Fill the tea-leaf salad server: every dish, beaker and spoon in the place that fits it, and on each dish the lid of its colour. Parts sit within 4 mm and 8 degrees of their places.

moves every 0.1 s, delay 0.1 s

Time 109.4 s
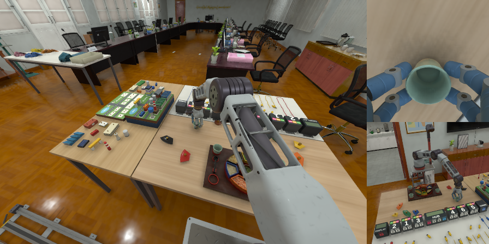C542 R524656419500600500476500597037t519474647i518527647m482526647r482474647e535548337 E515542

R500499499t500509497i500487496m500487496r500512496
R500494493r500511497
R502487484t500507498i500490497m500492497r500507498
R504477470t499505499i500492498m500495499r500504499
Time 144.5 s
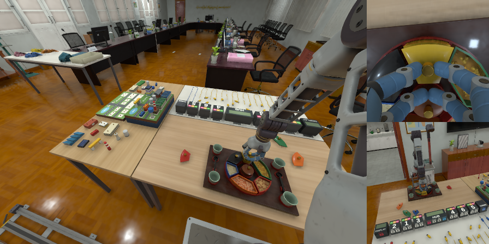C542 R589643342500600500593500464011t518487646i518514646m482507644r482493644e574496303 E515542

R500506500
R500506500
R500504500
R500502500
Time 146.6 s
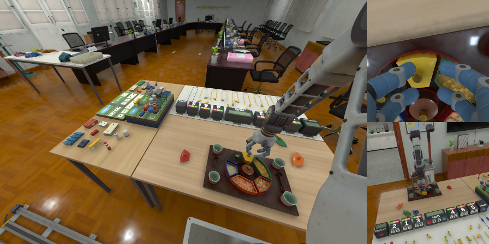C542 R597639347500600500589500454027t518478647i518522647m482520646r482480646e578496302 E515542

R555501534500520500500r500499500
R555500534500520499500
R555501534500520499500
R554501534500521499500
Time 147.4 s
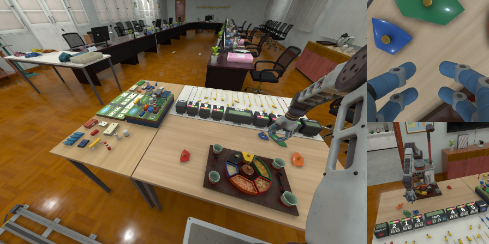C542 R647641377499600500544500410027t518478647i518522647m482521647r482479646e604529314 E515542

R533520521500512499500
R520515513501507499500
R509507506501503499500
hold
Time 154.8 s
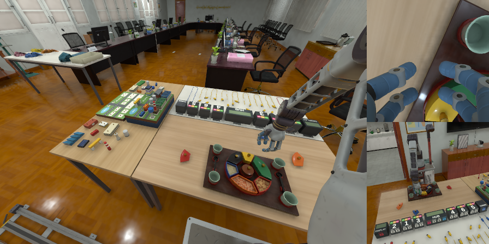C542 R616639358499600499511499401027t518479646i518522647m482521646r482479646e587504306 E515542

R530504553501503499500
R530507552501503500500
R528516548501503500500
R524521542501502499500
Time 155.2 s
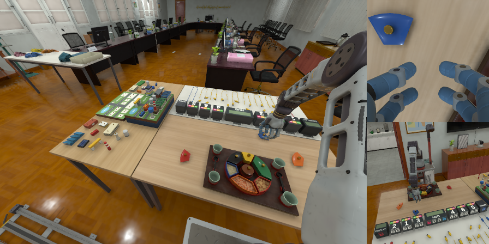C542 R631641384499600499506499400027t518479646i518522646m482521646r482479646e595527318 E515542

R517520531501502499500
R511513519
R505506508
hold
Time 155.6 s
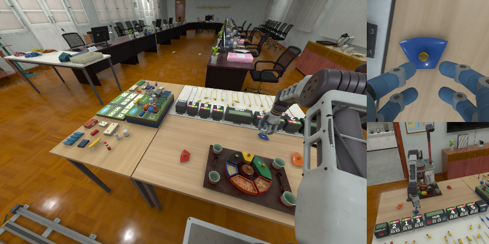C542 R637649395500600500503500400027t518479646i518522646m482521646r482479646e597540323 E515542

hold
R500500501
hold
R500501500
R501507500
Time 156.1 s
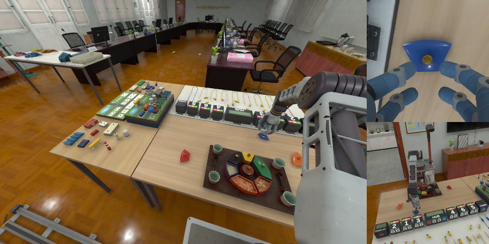C542 R637649395500600500503500400027t518479646i518522646m482521646r482479646e597540323 E515542

R501514501
R500518501
R500517500
R500513500
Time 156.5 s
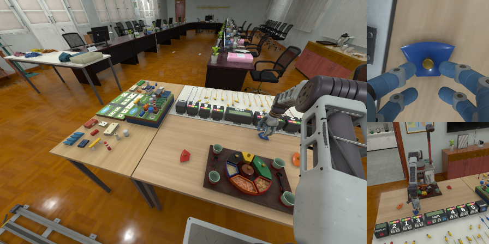C542 R637655396500600500503500400027t518479646i518522646m482521646r482479646e598545324 E515542

R500508500
R500503500
R500501500
hold
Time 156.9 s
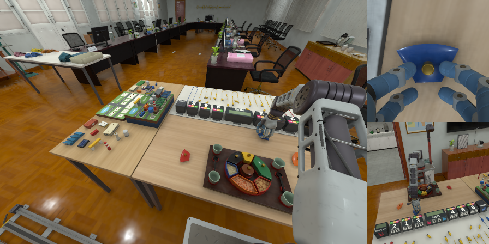C542 R637658396500600500503500400027t518479646i518522646m482521646r482479646e598547325 E515542

hold
Rt500501500i500498500m500499500r500501500
R500501500t500504500i500495500m500496500r500505500
hold
Rt500504500i500495500m500496500r500505500
Rt500504500i500495500m500495500r500505500
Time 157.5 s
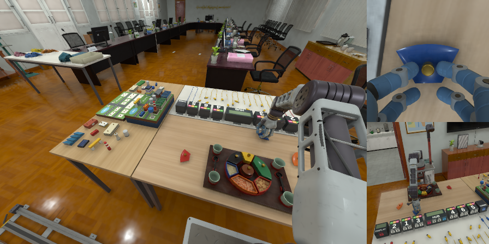C542 R637658396500600500503500400019t518482646i518518647m482518646r482483646e598547325 E515542

Rt500504500i500495500r500505500
Rt500504500m500495500
Rt500502499i500496498m500497498r500504498
Rt500505498i500491496m500493497r500507497
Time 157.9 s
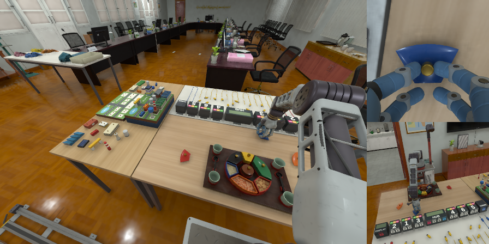C542 R637658396500600500503500400013t518485647i518515647m482513646r482488646e598547325 E515542

R500499499500499500500t500506498i500490496m500493497r500507497
R496494496500495500500t500507498m500494498r500507498
R491486492500490500500i500490497m500496499
R483473485500480500500t500507497
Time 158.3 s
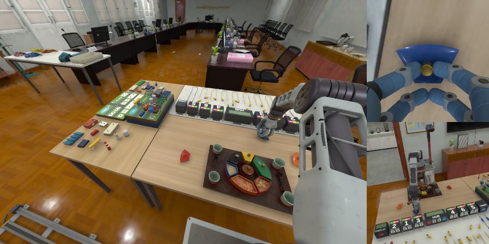C542 R636656394500600500508500400011t518486647i518513646m482508644r482494644e598545324 E515542

R477463477500470500500
R471459471499463500500
R468463469499459501500
R467473468499458501500
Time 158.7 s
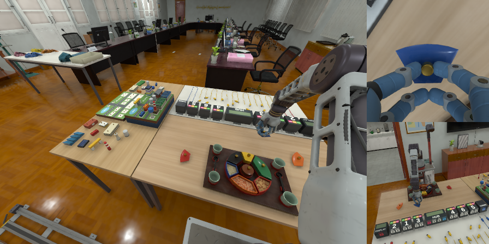C542 R626641384501600500552500415011t518486646i518513647m482507644r482494644e592524318 E515542

R467484468500458500500
R466493468500458500500
R467497467499458501500
R467500468499457501500
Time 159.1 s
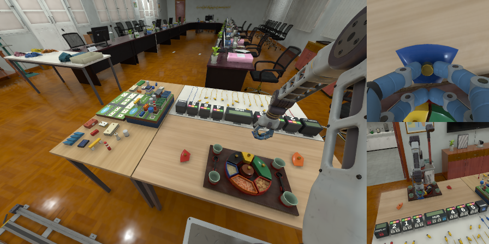C542 R611635370501600501592500462011t518486646i518513647m482507644r482494644e584507310 E515542

R467500468499457501500
R467499468500458500500
R467500468500458500500
R467500468499458501500
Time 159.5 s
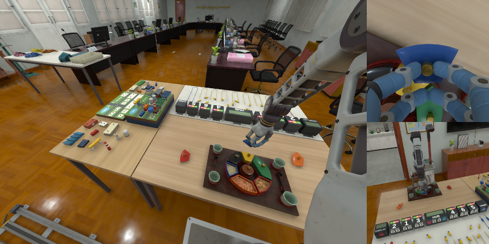C542 R596635356501600501597499524011t518486646i518513647m482507644r482494644e577498304 E515542

R467500468499458501500
R467499468500458500500
R467500468500458500500
R468501468499458501500
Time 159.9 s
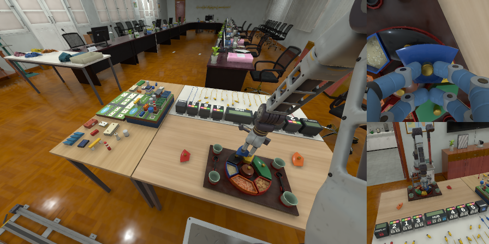C542 R582635342501600501564499577011t518486646i518513647m482507644r482494644e569491299 E515542

R469503469499460501500
R474510475500467501500
R481518481500475500500
R489518489500485500500
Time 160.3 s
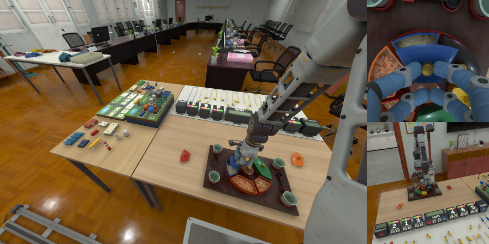C542 R570638331500600500515500599011t518486646i518513647m482507644r482494644e563487296 E515542

R495513495500494501500
R499507499
R500503500499500500500
hold
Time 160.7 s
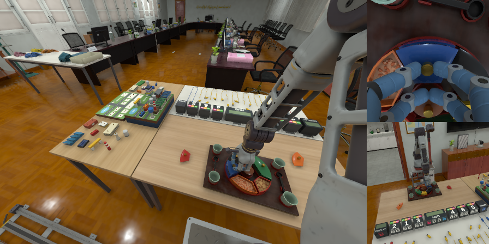C542 R568643328500600500506500600011t518486646i518513647m482507644r482494644e562491301 E515542

R500499500500500500500
R500499500
hold
hold
R499501500
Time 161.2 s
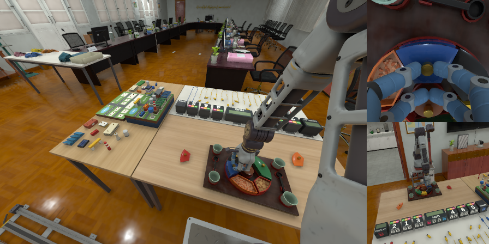C542 R568643328500600500505500600011t518486646i518513647m482507644r482494644e562491301 E515542

R499503501500499500500
R499505501
R500506500
R500506499
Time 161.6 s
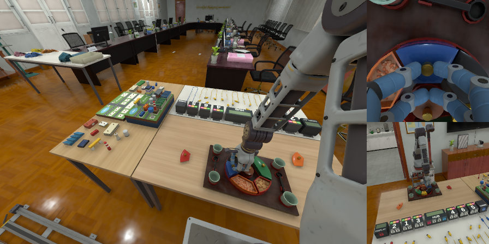C542 R567645329500600500504500600011t518486646i518513647m482507644r482494644e562492302 E515542

R500505500
hold
hold
hold
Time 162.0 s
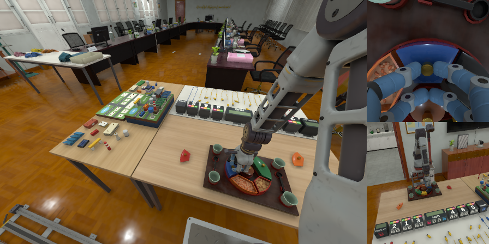C542 R567646329500600500505500600011t518486646i518513647m482507644r482494644e562493304 E515542

R500501500t500503499i500495498m500499499r500501499
Rt500499500i500499500m500499500r500501500
Ri500501500m500501500r500499500
Rm500501500r500499500
Rt500499500i500501500m500502500r500498500
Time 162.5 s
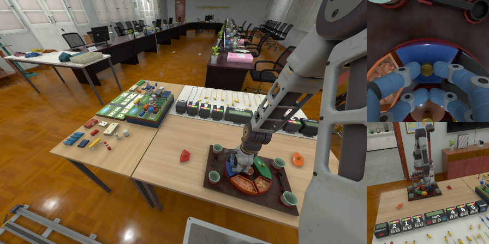C542 R567647329500600500505500600014t518485647i518514647m482508644r482493644e562493304 E515542

Ri500501500
R500495500t500495500i500506500m500506501r500494501
R499488500t500494500i500507500m500509502r500489502
R495483502500501500500m500510502r500489502
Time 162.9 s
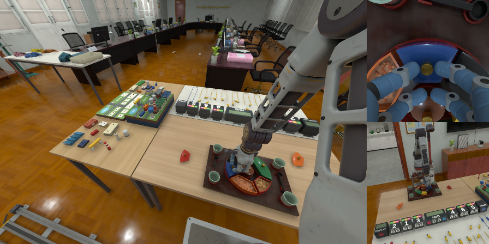C542 R567645329500600500505500600020t518482647i518517647m482512645r482490645e562493303 E515542

R488484505t500498500i500503500r500491501
R475489510500503500500m500505501
R463496516500504500500
R453500520500505500500
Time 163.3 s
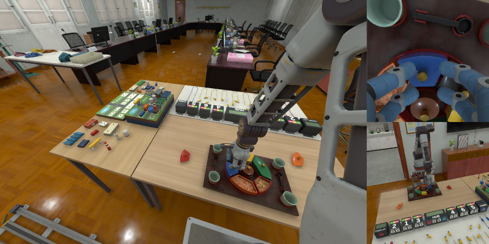C542 R559639332500600500508500600027t518478647i518522647m482520646r482480646e557488299 E515542

R447500522500505500500
R444500523500505500500
R443501524500506500500
R443504524500506501500
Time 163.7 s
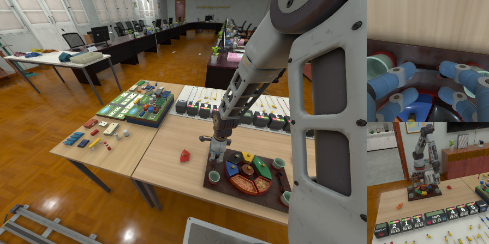C542 R536639342501600500515500599027t518478647i518522647m482521647r482479646e543491302 E515542

R445508523501505501500
R450516521501505500500
R456522518500505500500
R468520513500503501500
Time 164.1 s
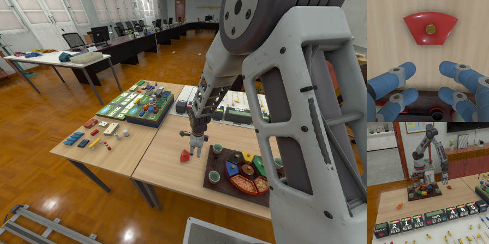C542 R514644351501600500524500597027t518478647i518522647m482521647r482479646e528498307 E515542

R480513508
R491506504501501501500
hold
R501500500500500500500
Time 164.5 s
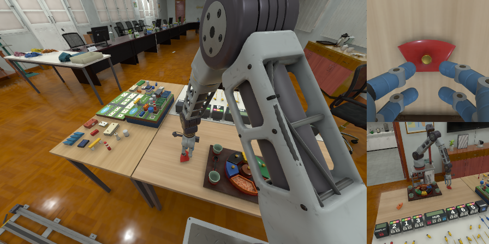C542 R506649354500600500526500597027t518478647i518522647m482521647r482479646e521504311 E515542

hold
hold
R500507499
R499514499500501500500
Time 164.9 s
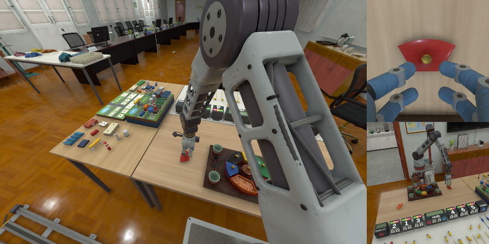C542 R506650354500600500526500597027t518478647i518522647m482521647r482479646e521504311 E515542

R499517500
R499517500
R500513500
R500508500
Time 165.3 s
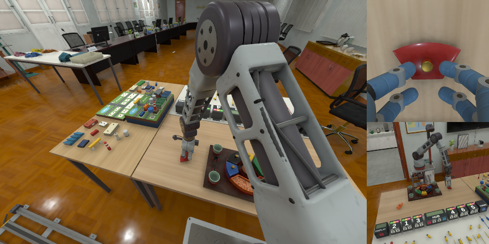C542 R506657354500600500527500596027t518478647i518522647m482521647r482479646e520509315 E515542

R500503500
hold
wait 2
Rt500504500i500496500m500497500r500502501
R500501499t500505500i500494500m500495500r500506501
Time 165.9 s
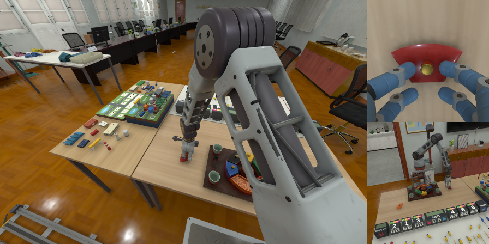C542 R506658354500600500527500596027t518478647i518522647m482521647r482479646e519511316 E515542

Rt500505500r500504500
Rt500505500i500494500m500495500r500506500
Rt500505500i500495500m500495500r500505500
Rt500502499i500496499m500497499r500504499
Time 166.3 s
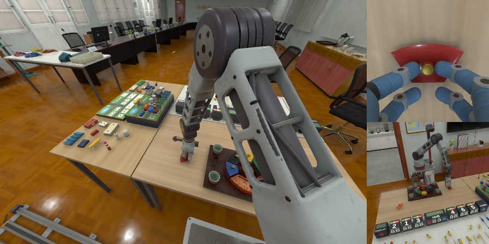C542 R506658354500600500527500596016t518484647i518516647m482516647r482483647e519511316 E515542

Rt500505498i500491496m500492497r500508497
Rt500506497i500489495m500491496r500509496
hold
R501499500500499500500t500507497
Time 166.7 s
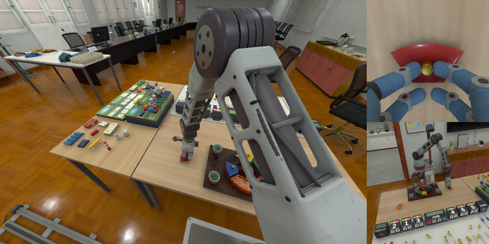C542 R506658354500600500527500596012t518486646i518513646m482509644r482491645e519511316 E515542

R506493497500495500500i500491497
R514485493500489500500
R528472488500478500500
R540462482500468500500
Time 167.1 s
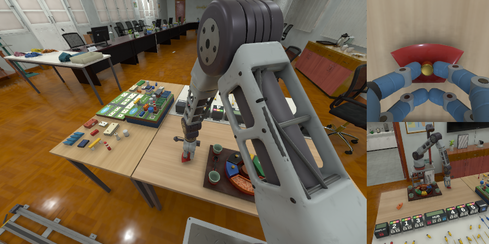C542 R509655353500600500519500598011t518486646i518513646m482507643r482493644e521508314 E515542

R549458477500461500500
R553463476499457500500
R555475475499456500500
R555487475499456500500
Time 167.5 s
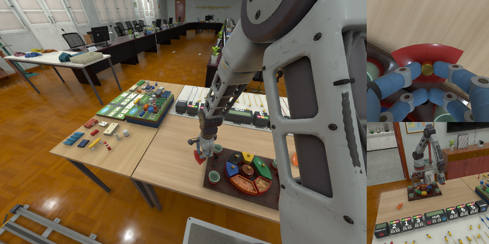C542 R528639344500600501465499594011t518486646i518513646m482507643r482493644e536492302 E515542

R555495475499456500500
R555498475500456500500
R555500475500455499500
R555500475500455499500
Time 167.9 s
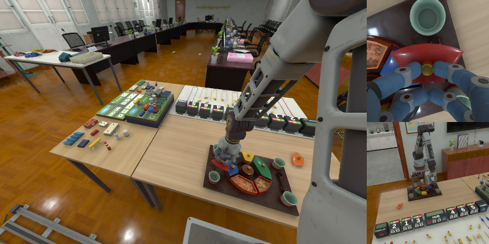C542 R555635331499600500411499546011t518486646i518513646m482507643r482493644e555485295 E515542

R554501475500456500500
R552502476500458500500
R549510478500460499500
R546518480500463499500
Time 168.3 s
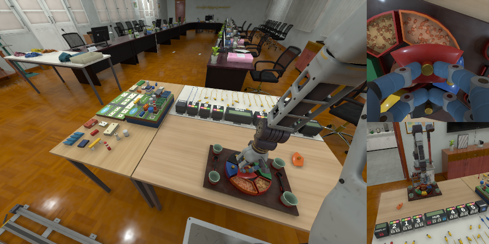C542 R578636320499600500401499484011t518486646i518513646m482507643r482493644e570485291 E515542

R535519484500472499500
R522515490500482499500
R510508496499490499500
hold
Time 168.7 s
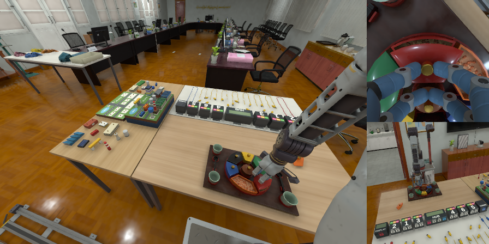C542 R591643314500600500413500451011t518486646i518513646m482507643r482493644e579489292 E515542

R500500500500500500500
hold
hold
R500501499
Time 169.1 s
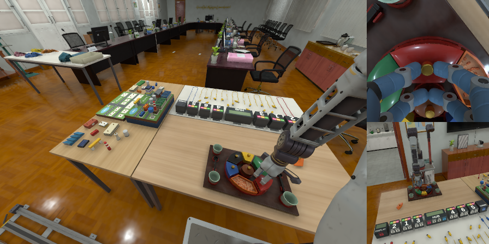C542 R592644314500600500414500449011t518486646i518513646m482507643r482493644e580490293 E515542

R500502498
R500504499
R500505500
R500505500
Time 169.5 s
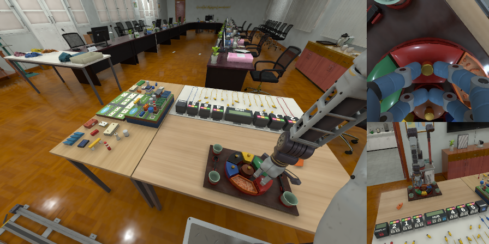C542 R592644314500600500414500449011t518486646i518513646m482507643r482493644e581490294 E515542

R500504500
R500503500
hold
hold
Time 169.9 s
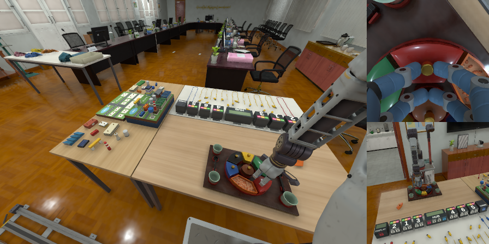C542 R592646314500600500414500449011t518486646i518513646m482507643r482493644e582492295 E515542

hold
Rt500503499i500495498m500499499r500501499
R500501500t500499500i500499500m500499500r500501500
Ri500501500m500501500r500499500
Rm500501500r500499500
Rt500499500i500501500m500502500r500498500
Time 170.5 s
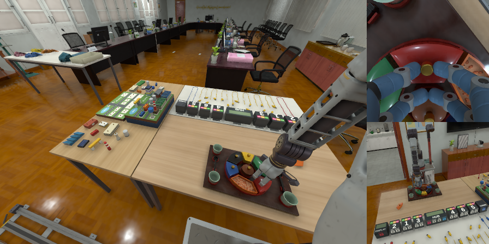C542 R592647314500600500414500449014t518485646i518515647m482508644r482492644e582492295 E515542

R500499500i500501500m500502500r500498500
R500494500t500495500i500506500m500506501r500494501
R500489500t500494500i500506500m500509502r500490502
R501484500t500496500m500510502r500490502
R503483502500502500500m500508502r500492502
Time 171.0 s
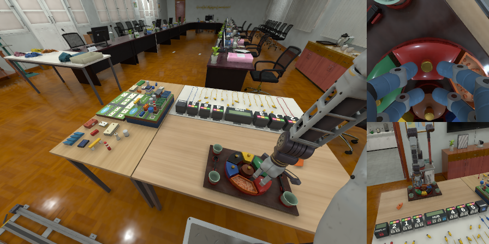C542 R592642314500600500414500449025t518479646i518520647m482516645r482484645e580489292 E515542

R511488505500509500500r500495501
R522496509500517500500m500503501
R535500514500527500500
R543501518500534500500
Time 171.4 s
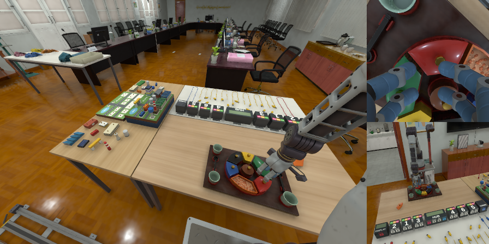C542 R601639317500600500404500471026t518479646i518521647m482521646r482479646e583488289 E515542

R549500520500538500500
R551500521500540500500
R552500522500541499500
R552501521499541499500
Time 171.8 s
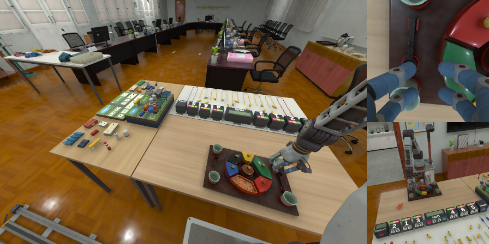C542 R620639325499600500403499522026t518479646i518521647m482521646r482479646e591493290 E515542

R552501521500541499500
R552501521500541499500
R551500522500540500500
R552501522500540500500
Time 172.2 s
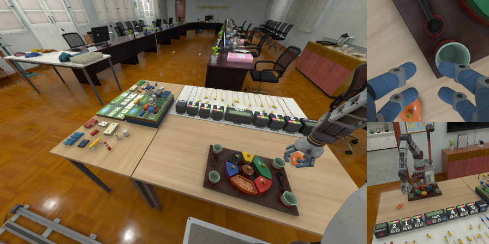C542 R642639334500600500433500574026t518479646i518521647m482521646r482479646e602501292 E515542

R552503521500541499500
R551508521500541499500
R547516519500537499500
R540522517500532499500
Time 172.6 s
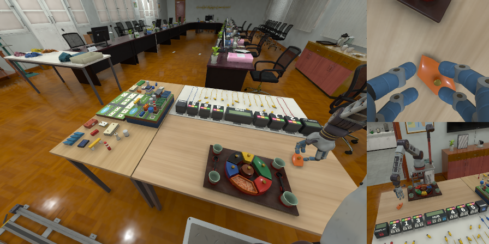C542 R665642343499600500487500599026t518479646i518521647m482521646r482479646e613514295 E515542

R529520512501523499500
R518514507501514499500
R508506503500507499500
R502502502
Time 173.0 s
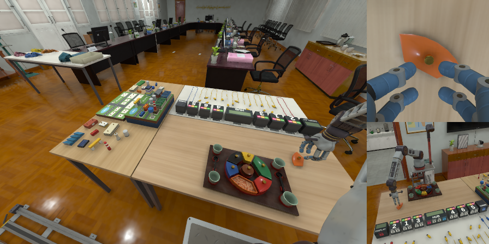C542 R676649347500600500517500598026t518479646i518521647m482521646r482479646e620527298 E515542

hold
hold
R499507500
R499515501501501500500
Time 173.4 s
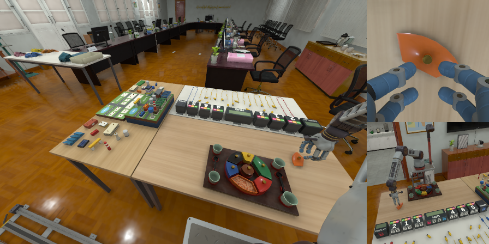C542 R676649348500600500518500598026t518479646i518521647m482521646r482479646e621528299 E515542

R499519501
R500516500500500500500
R500512500
R500508500
